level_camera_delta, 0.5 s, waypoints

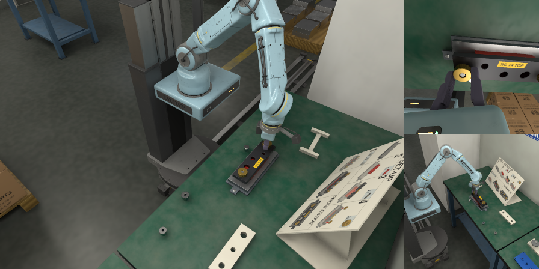R 210 738 658, -1 100 0, -37 0 -93, 30. Base. Camera 1630, -2 72 70, 100 2 0

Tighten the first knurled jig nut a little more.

R496499503500539501470 B500500500
